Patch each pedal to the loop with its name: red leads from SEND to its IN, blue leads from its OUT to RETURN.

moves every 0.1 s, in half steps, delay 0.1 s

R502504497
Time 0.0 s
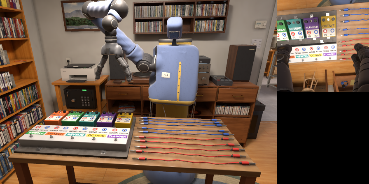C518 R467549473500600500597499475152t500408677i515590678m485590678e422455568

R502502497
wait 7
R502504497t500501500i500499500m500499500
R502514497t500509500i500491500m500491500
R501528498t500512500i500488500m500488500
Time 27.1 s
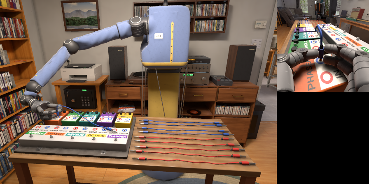C518 R375607487589520460459501409011t500478660i515512660m485512661e370515599

R507486497506500520500t500500499
R505488496506500520500t500502499
R505490496507498519500m500501499
R505490496509498520500
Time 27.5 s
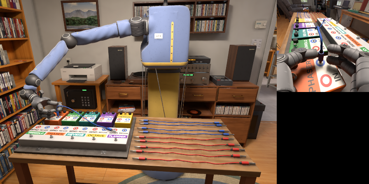C518 R376605486586533461458500409019t500478659i515519660m485520661e368504600

R508490498507500516500t500501500
R514492499504500509500
R514496499e494502513
Re498508508
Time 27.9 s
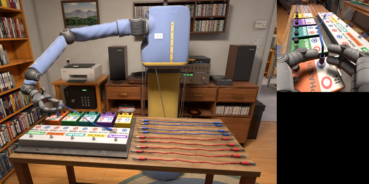C518 R378603487582542462459500409018t500479659i515519660m485519660e366496601

hold
hold
hold
hold
hold
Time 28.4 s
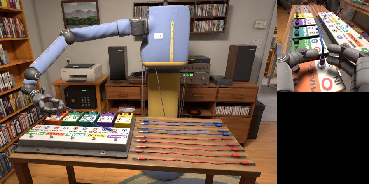C518 R378603487582543463459500409018t500479659i515519660m485519660e366497601

R503502499
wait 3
Rt500505500i500495500m500495500
hold
Rt500505500i500495500m500495500
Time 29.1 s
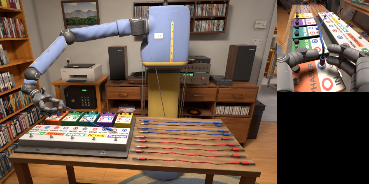C518 R378603487582543463459500409016t500480659i515518660m485518660e366496602

Rt500504500i500495500m500495500
Rt500503500i500495500m500501500
Rt500504500i500495500m500501500
Rt500499500i500495500
